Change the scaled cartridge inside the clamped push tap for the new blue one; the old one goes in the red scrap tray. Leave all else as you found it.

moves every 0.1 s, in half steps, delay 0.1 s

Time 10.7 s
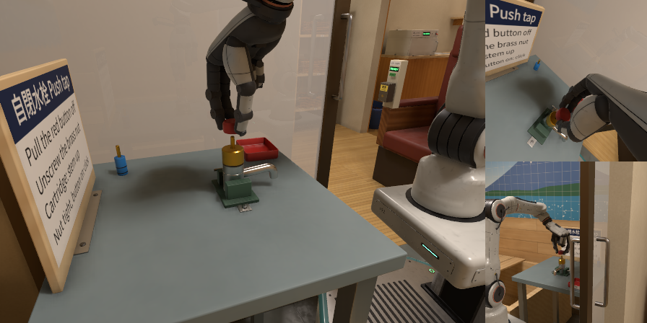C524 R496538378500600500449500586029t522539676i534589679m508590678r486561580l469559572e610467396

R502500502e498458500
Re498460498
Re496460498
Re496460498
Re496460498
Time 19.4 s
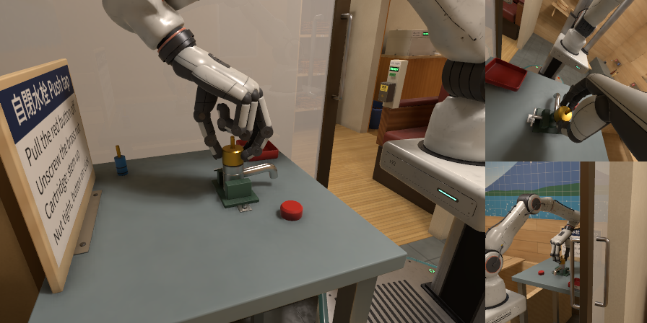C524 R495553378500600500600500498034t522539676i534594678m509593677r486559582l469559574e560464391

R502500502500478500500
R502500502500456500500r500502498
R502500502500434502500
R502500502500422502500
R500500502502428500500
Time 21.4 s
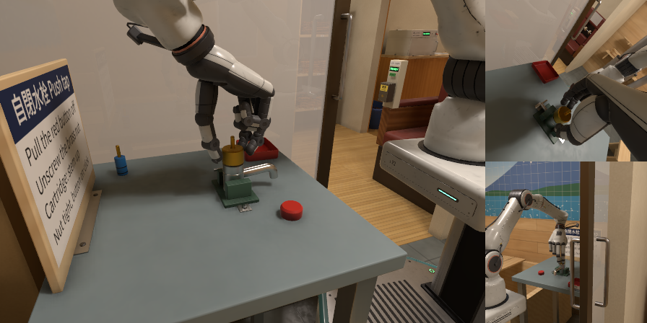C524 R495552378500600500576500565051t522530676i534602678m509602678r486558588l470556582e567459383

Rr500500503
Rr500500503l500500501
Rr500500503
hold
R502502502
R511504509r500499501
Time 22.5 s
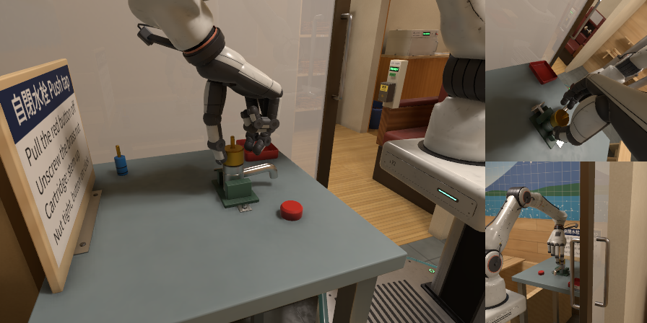C524 R499552379500600500576501565059t523523677i534602678m509603678r486557594l469556584e570455384

R524502498t498512499
R524502502t500513498
R523500508t502513498
R521500512t504512498
R519500516t506510499
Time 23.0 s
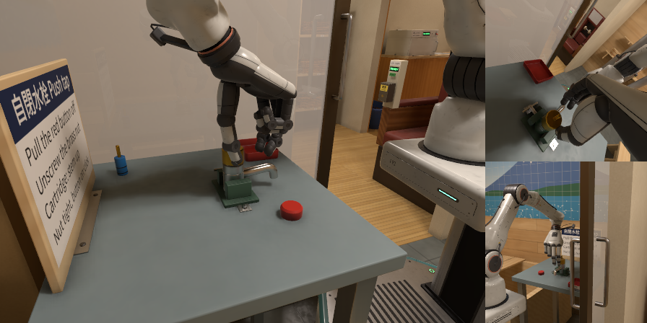C524 R505552379500600500576500565052t517530676i534602678m509603678r486557594l469556584e575452385

R518500519t507508500
R514500523t507505500
R510500525t507502500
R504502526t506499500
R498502526t506497501
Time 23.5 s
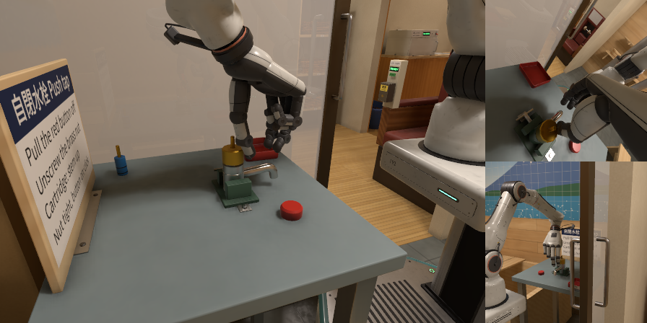C524 R509552384500600499576500565043t521538675i534602678m509603678r486557594l469556584e578449388

R492502527t505495501
R488502527t504493502
R482502522t503491502
R477504516t502490502
R475504510t502489501
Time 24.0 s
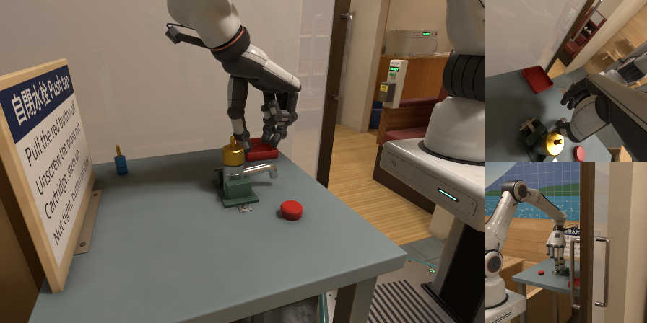C524 R507552390500600500576500565044t524537676i534602678m509603678r486557594l469556584e576449390

R474504504t500488501
R476504498t498488501
R475504492t496489501
R479504488t494489501
R483504483t493491501
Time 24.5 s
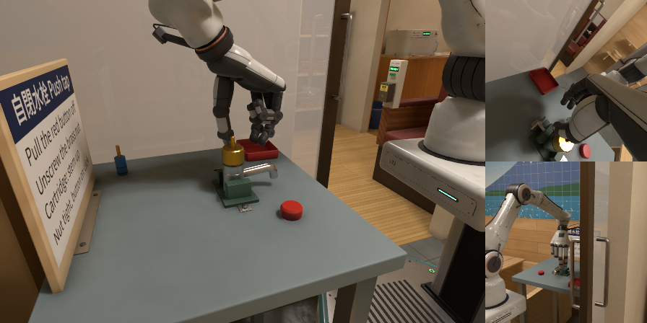C524 R500552391500600500576500565051t527530677i534602678m509603678r486557594l469556584e571453389

R486502481t492494500
R490502479t491497500
R494502476
R498502476t491501499
R502502478t491503499
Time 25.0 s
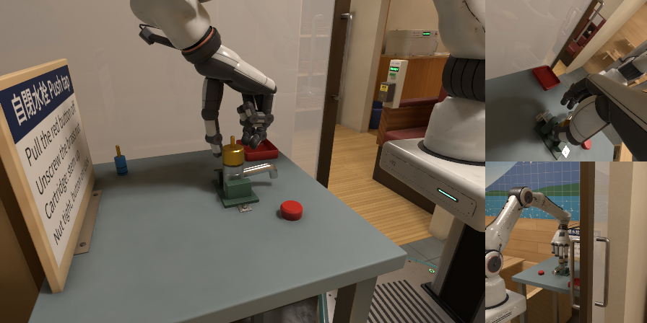C524 R496552385500600500576500565060t523522678i534602678m509603678r486557594l469556584e568456387

R506502479t492506498
R510502479t494508498
R513502481500498500500t496510498
R515500485t497512499
R519500488t499512499
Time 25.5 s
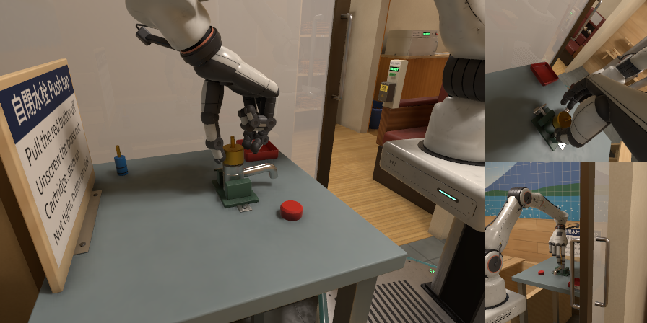C524 R498552380500600500576500565058t517524676i534602678m509603678r486557594l469556584e569456384

R521500492t500513499
R522502496t502513499
R522502500t504513499
R522500504t506512499
R521500508t507511499
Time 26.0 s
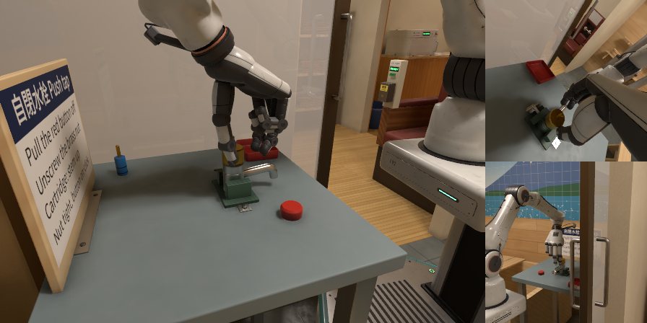C524 R503552378500600500575500566052t515530676i534602678m509603678r486557594l469556584e573453384

R521500512t508509499
R519500515t508507499
R516502519t508504500
R512502523t508502500
R510500525t507500501
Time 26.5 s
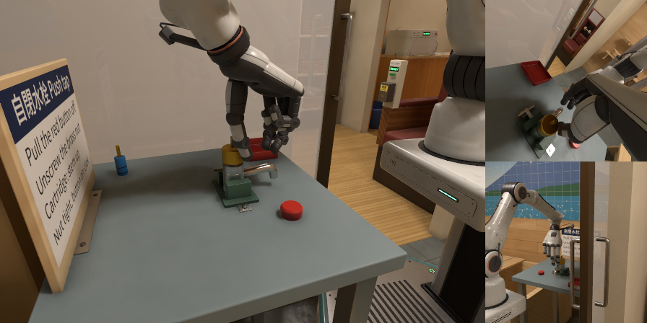C524 R508552382500600500575500566043t520538675i534602678m509603678r486557594l469556584e577450386

R504500528t507497501
R498502528t506495501
R492502527t505493501
R488502525t505492501
R482502522t504490501
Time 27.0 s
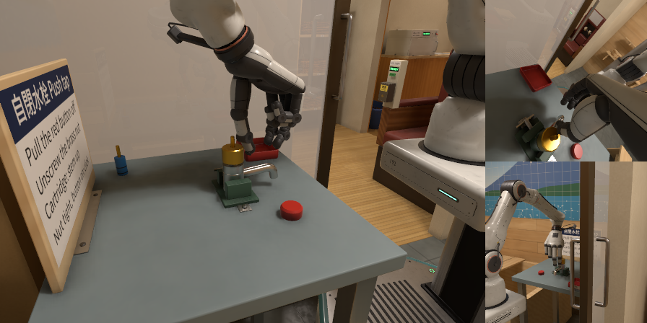C524 R508552388500600500575500566044t524538676i534602678m509603678r486557594l469556584e578448389

R477504516t503489501
R475504510t501488501
R474504504t499488501
R476504498t496488501
R475504492t495489501
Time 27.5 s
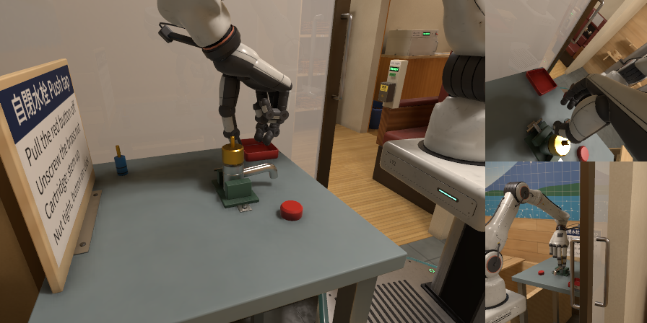C524 R503552391500600500576500565049t528532676i534602678m509603678r486557594l469556584e573451390

R479504486t493490501
R483504483t492492501
R486502481t491495500
R490502479t491498500
R494502476t491500499
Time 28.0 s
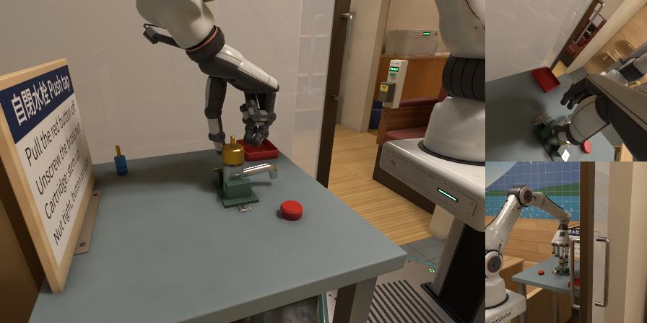C524 R497552388500600500576500565058t525523677i534602678m509603678r486557594l469556584e569455388

R498502476t491502499
R502502478t491504499
R506502479t492507499
R510502479t494509499
R511502481t495511499
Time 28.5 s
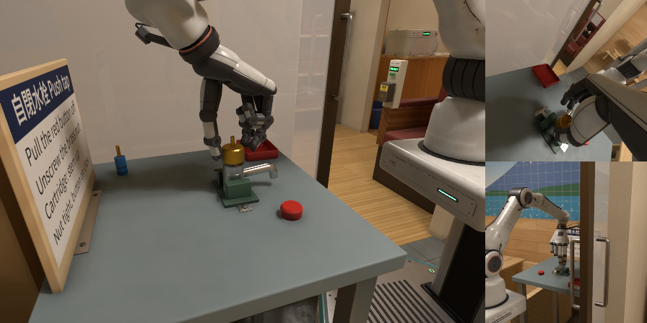C524 R497552383500600500576500565059t519522677i534602678m509603678r486557594l469556584e568456385

R498502480t497512499
R486502479t499512499
R487502487t501509499
Rt503502500
Rt504497500
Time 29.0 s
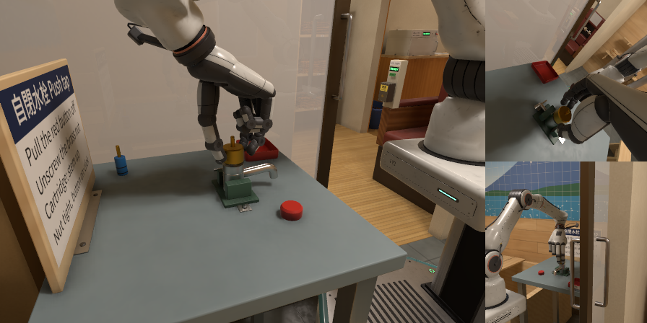C524 R495552378500600500576500565046t517535676i534602678m509603678r486557594l469556584e566459383

Rt504495500
hold
hold
hold
R511502509
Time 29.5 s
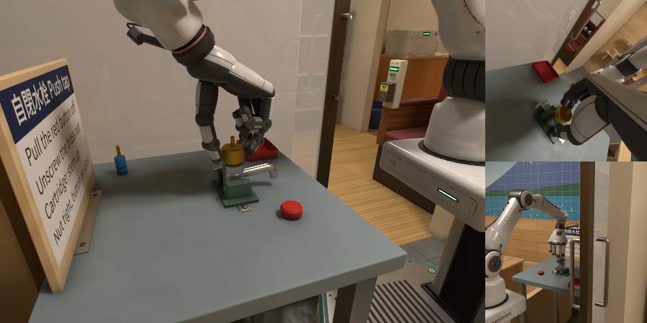C524 R495552378500600500576500565051t521530676i534602678m509603678r486557594l469556584e567459383

R521500514
R523500508
R522500500t500503500
R524500496t499507500
R524502496t499509500
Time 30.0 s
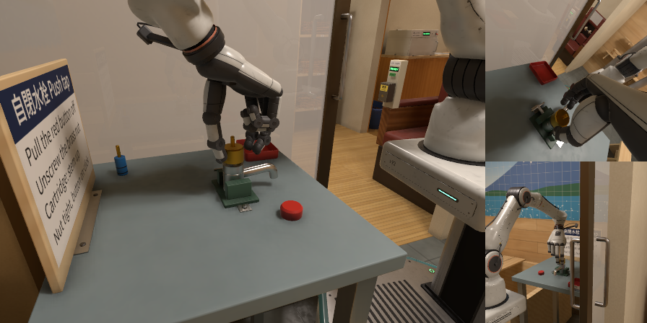C524 R500552379500600500576500565059t522522677i534602678m509603678r486557594l469556584e571455384

R524502498t500512499
R524502502t501513499
R523502508t502514499
R521502512t504513499
R519500516t505512499
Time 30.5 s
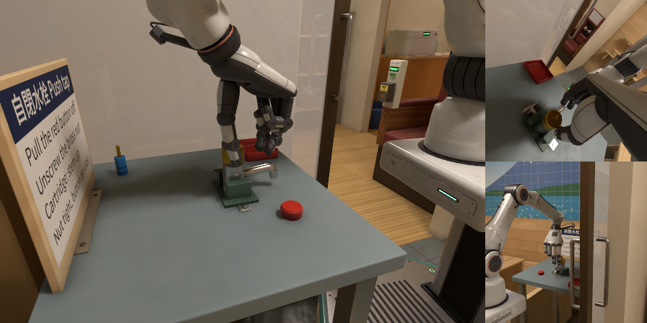C524 R506552379500600500575500566051t517530677i534602678m509603678r486557594l469556584e575451385

R518500519t506509499
R514500523t507505499
R510502525
R504502528t506499500
R498500526t505496500
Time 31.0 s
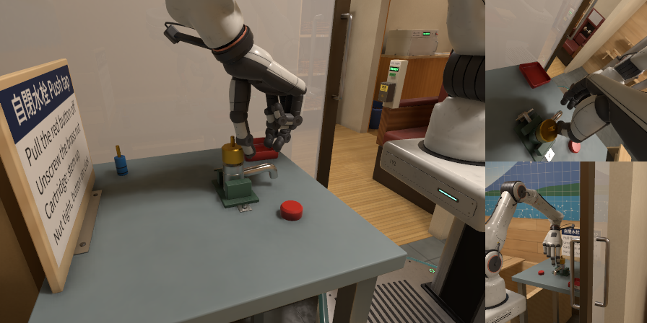C524 R509552384500600500575500566042t521539675i534602678m509603678r486557594l469556584e578449388

R492502527t505494501
R488502525t504492501
R482502522t504491502
R477504518t503490502
R475504512t502488502
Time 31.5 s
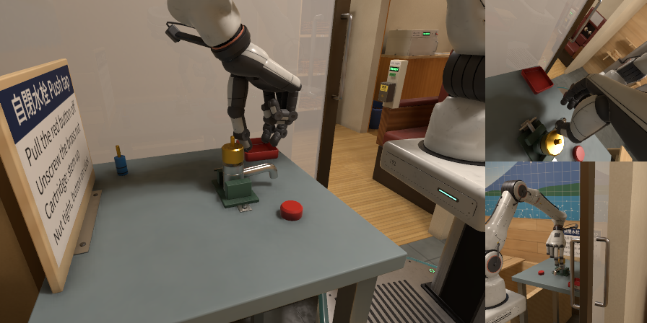C524 R506551390500600500576500565044t525537676i534602678m509603678r486557594l469556584e576449390

R474504504t500487501
R476504496t498488501
R475504492t496488501
R479504488t493490501
R483504483t492491501
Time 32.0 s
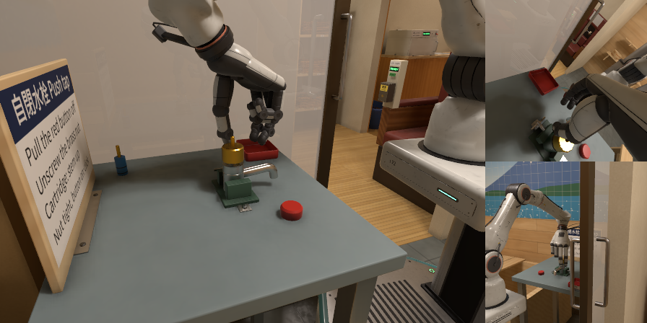C524 R500551391500600500576500565053t528529677i534602678m509603678r486557594l469556584e571453389

R486502479t492495500
R490502479t491497500
R494502478t491499499
R498502476t491502499
R502502478t491504499
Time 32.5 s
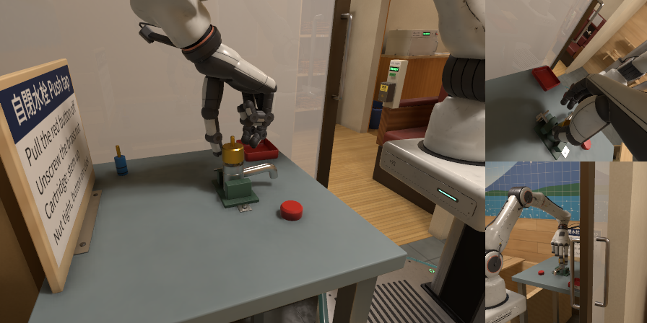C524 R497552386500600500576500565059t524522677i534602678m509603678r486557594l469556584e568456387

R506502479t492507499
R510502479t493509499
R513502481t494511499
R515500487t497512499
R517500491t499512499
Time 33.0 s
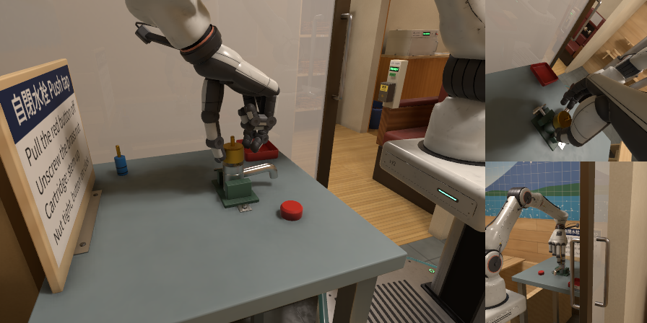C524 R498552380500600500576500565057t516524677i534602678m509603678r486557594l469556584e569456385

R521502492t501513499
R522502494t503513498
R522500498t504513498
R522500504t506512498
R523502508t507510499
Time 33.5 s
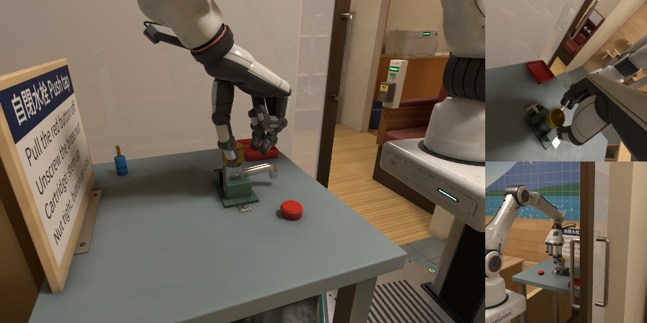C524 R503552378500600500575500566050t515531676i534602678m509603678r486557594l469556584e573453384

R521502512t508508499
R519500516t508506500
R516500521t508504500
R512500523t508502500
R510500525t508500501
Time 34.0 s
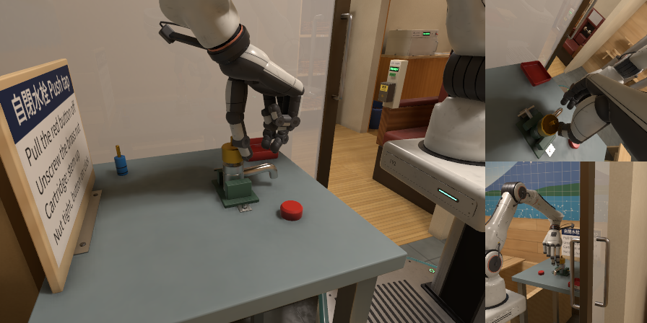C524 R508552381500600500575500566044t519537675i534602678m509603678r486557594l469556584e577449387

R504502526t507497501
R498502528t506495501
R492502527t506493501
R486502525t505492501
R482504522t504490501
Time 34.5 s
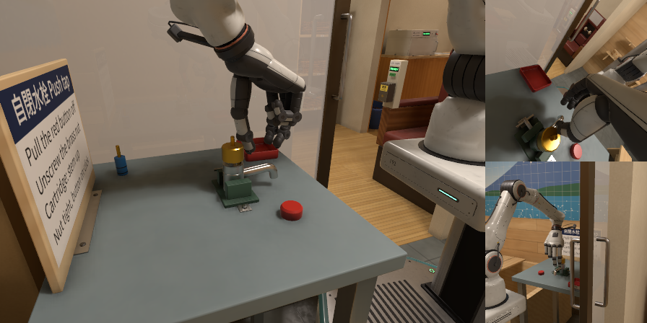C524 R509551388500600500575500566043t523538676i534602678m509603678r486557594l469556584e578448389

R477504518t503489501
R475504512t501487502
R472504504t499487502
R474504496t497487501
R475504492t495489501
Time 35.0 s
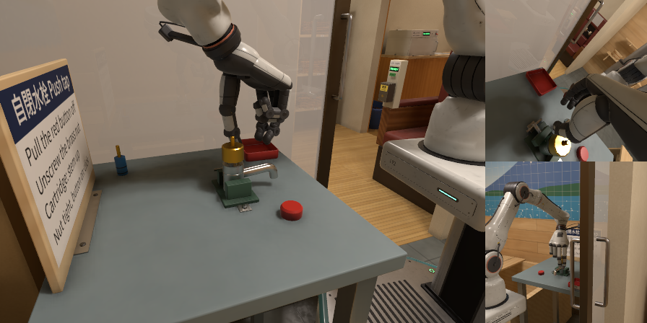C524 R503551391500600500576500565049t528532677i534602678m509603678r486557594l469556584e573451390

R479504488t493490500
R483504483t492493500
R488502481t492496500
R490502479t491498500
R494502476t491500500
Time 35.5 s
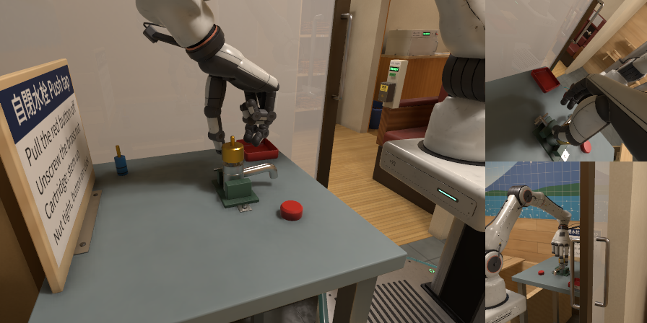C524 R497551388500600500576500565058t525523677i534602678m509603678r486557594l469556584e569455388

R498502476t491503499
R502502478t491505499
R506502479t492507499
R511502481t495510499
R511502483t498511499
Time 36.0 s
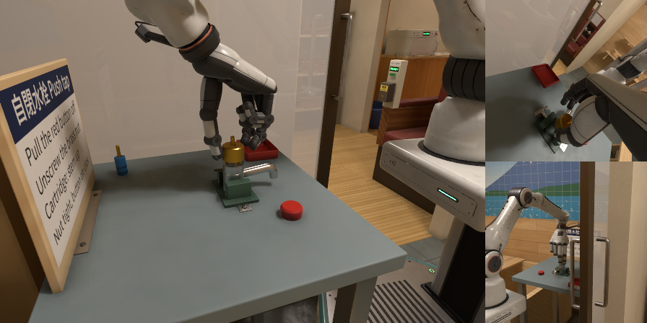C524 R497551382500600500576500565060t517522677i534602678m509603678r486557594l469556584e569456385

R497504482t501512499
R482506481t503511499
R485506489t504508499
Rt504502500
Rt504497501
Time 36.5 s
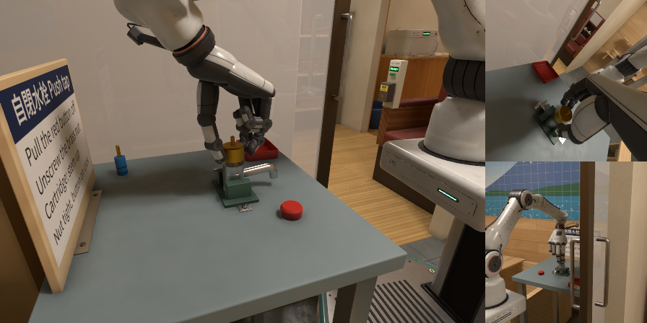C524 R495552378500600500576500565046t519535676i534602678m509603678r486557594l469556584e566459383

Rt502496501
Rt501496500
hold
hold
hold
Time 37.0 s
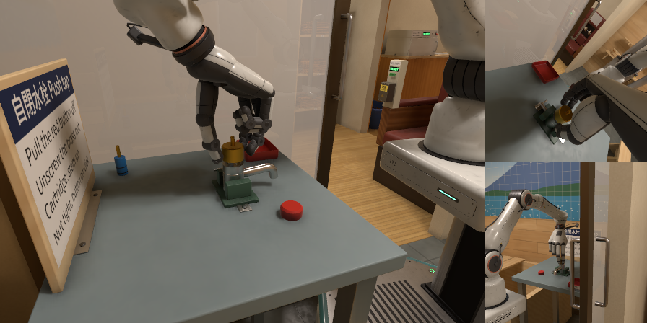C524 R495552378500600500576500565051t521530676i534602678m509603678r486557594l469556584e567459383

R502498500t500502500i499498500m500497500
R502496500t501504500i499499500m500498500r500500499
R500496500t501513498i499494499m500494498r500501497l501500498
Rt500503500i500497500m500496500r500501500l501500500
Rt500505501i500492501m500492501r500500501
Rt500495501i500503501m500490501
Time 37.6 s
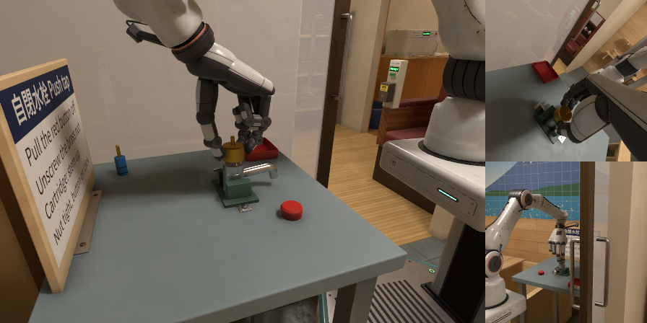C524 R495551378500600500576500565040t521537676i533598678m509597677r486557593l470556584e567458383

Rt501506499i500499499m500499499r500500499
Rt502519495i499494497m499496496r500500496l500501497
Rt502529491i499486496m499490494l501500496
R502502500500498500500t501523493i499489497r500500496l501501496
R502500500500486500500t501524493i498488497m500488496r500500496l501501496
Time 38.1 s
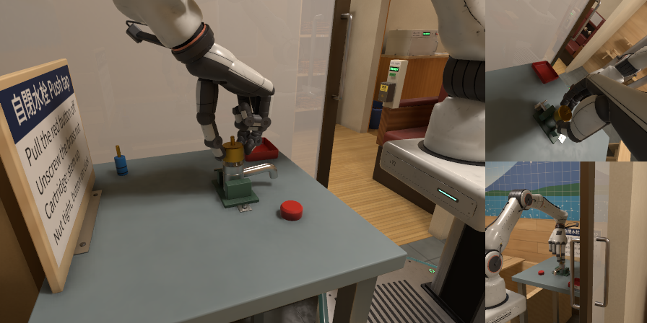C524 R495551378500600500575500566034t522540675i534596677m508595677r486557589l470556580e567458383

R502500500500472500500i498488497r500500496
R502500500500456500500r500501496l500501497
R504500502500442500500r499501496l500501497
R504498500500422500500
R504498500500404500500r499501496l500501497
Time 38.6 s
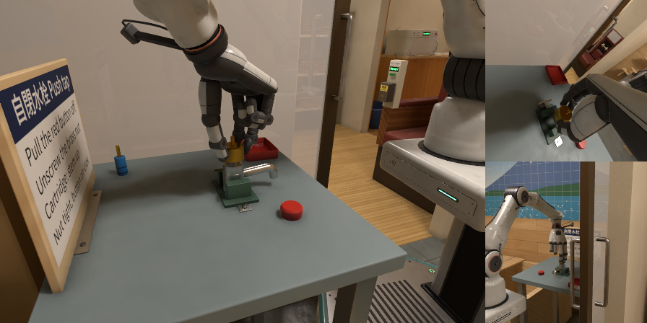C524 R495551378500600500544500590034t522540676i533596677m508595677r486558584l470558575e576451382

R504498500498396502500
R504498500498398502500
R504500502500414502500r500502499l500501499
R504498500500434502500
R504496500500462502500
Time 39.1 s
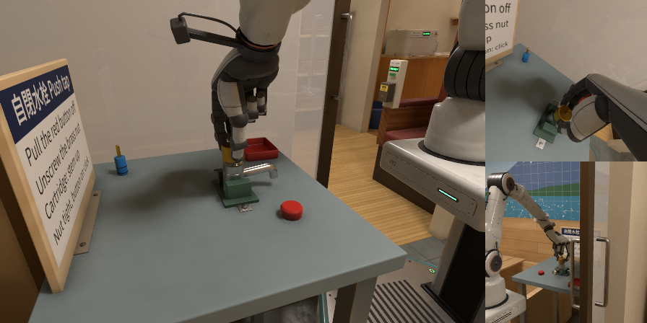C524 R495551378500600500458500591034t522540676i534596677m508595677r486559580l469560573e597439390

R504494500r500502499
R502494500
hold
R500500502500500500500
hold
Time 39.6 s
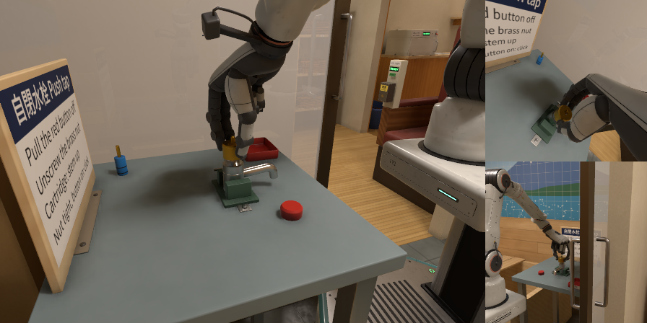C524 R496550378500600500449500586034t522540676i534596677m508595677r486561579l469560572e600438391

R500498500
R500480500
R500460500
R500450502
R500448500
R502446498500498500500
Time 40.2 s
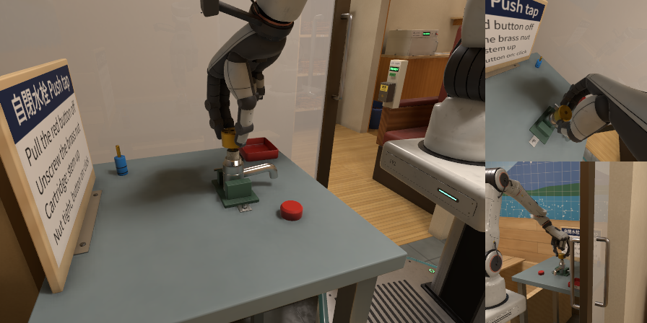C524 R496541378500600500449500586034t522540676i534596677m508595677r486561579l469560572e603436392

R503448490500494500500
R510466469500478498500t500524493m500489496
R516484445500460498500
R522500422500448500500
R527508408498438500500
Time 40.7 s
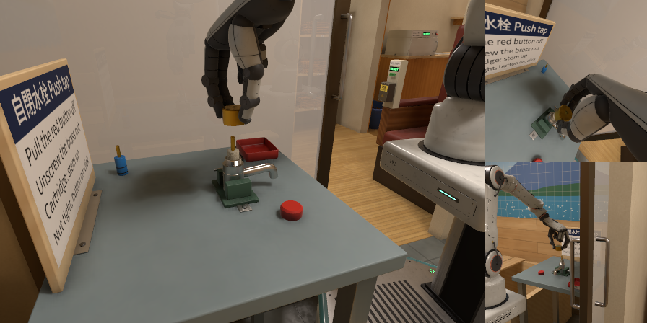C524 R498531369500600500432500573034t521540676i534596677m508595677r486561579l469560572e611435395

R530514401498432500500
R529520407498430500500
R524536422496430500500
R519556440496428500500
R511578465496430500500
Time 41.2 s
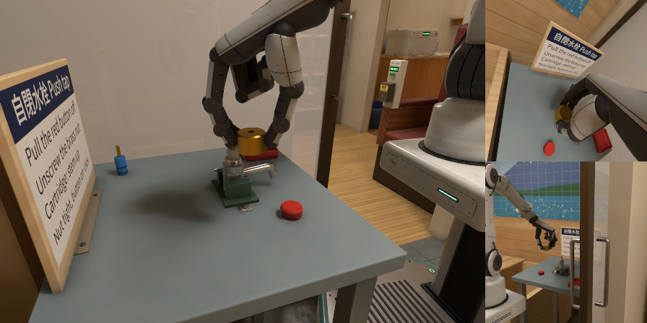C524 R505538345500600502401500517034t521540676i534596677m508595677r486561579l469560572e616434397

R505592488494436500500
R502584500494450500500
R502564504496462500500
R502548502496470500500
R498540504496478500500
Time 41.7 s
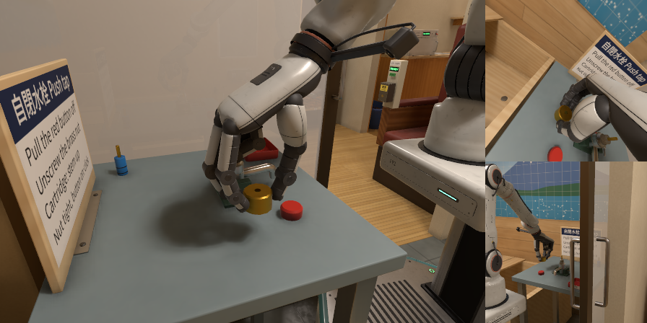C524 R506559341500600501407501464034t521540676i534596677m508595677r486561579l469560572e610435395

R498532504498484500500
R500530504498486500500
R500528502498486502500
R500524502500488502500
R500524502500490500500
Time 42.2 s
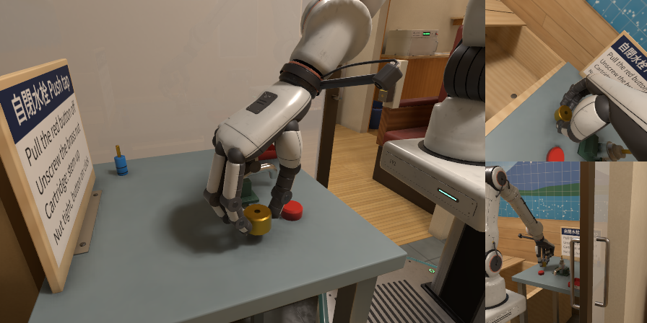C524 R506566342500600501413500451034t521540676i534596677m508595677r486561579l469560572e604436394

R500524502498494500500
R500520502t500513496i499493498m500494498
R502512500t500501500i500499500m500499500
R500504500500500500500t500499500i500501500m500501500
Rt500499500i500502500m500502500
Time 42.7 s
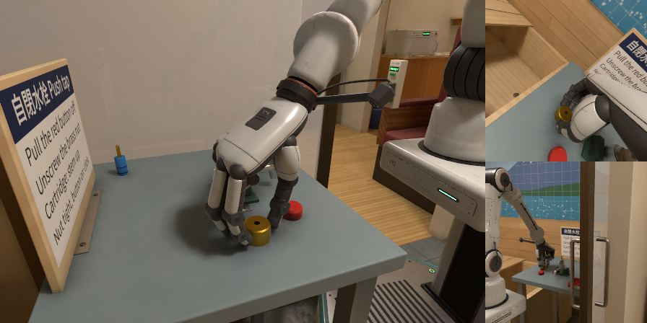C524 R506570341500600500414500449037t521538676i534596677m508595677r486561579l469560572e601437393

Rt500499500i500503500m500502500
Rt500499500i500503500m500503500
Rt500497500i500503500m500504500
Ri500501500m500503500
Rt500496500m500502500r500499502l500499502
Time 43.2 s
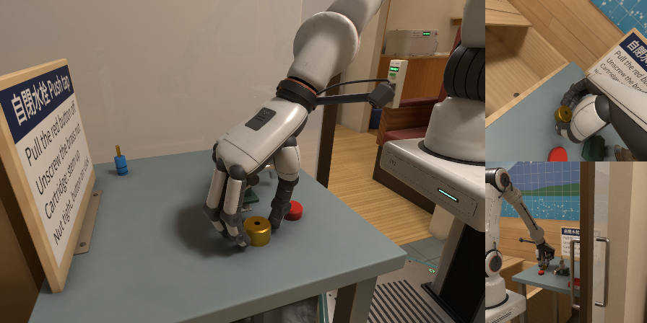C524 R506570341500600500414500449045t521535676i534601677m509601677r486561579l469560572e601437393

R502486500i500501500m500501500r500500505l501497507
R502462500t500497501i500501501r500498505l500498505
R500438502i500502501m500501501r500497509l501498507
R500422502r500499505l501499506
R498412502r499501505l501498504
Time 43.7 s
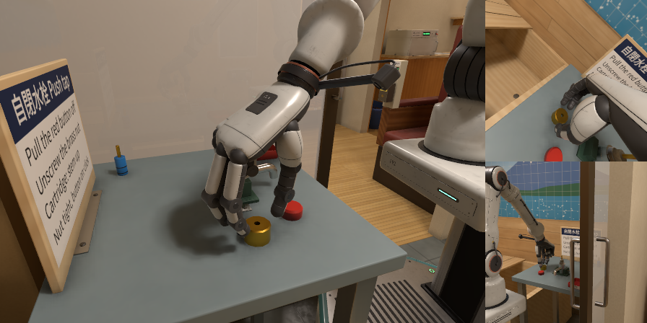C524 R506558341499600500414499449051t521531677i534602678m509602678r486558589l469556582e609435396

R498410502r500500503l501500502
R495418514l501500502
R491426535t501502500i500499500m500499500r500498503
R483446560t500506500i500495500m500494500
R477472582t500505500i500495500
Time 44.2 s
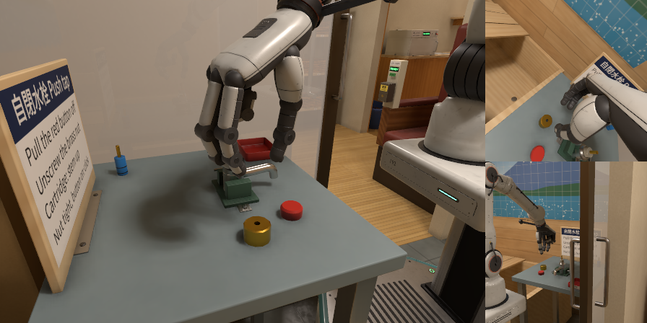C524 R504537347499600500414499449049t521532677i534602678m509602678r486557593l470556585e620433401

R474494594t500504499i500498500m500498499
R474502596t501513497i499494499m500494498r500501497l500500497
R473506592t500501500i500499500m501500500r500501500l500499500
R475508588t500497501r500500501
R483522564m500502501l500500501
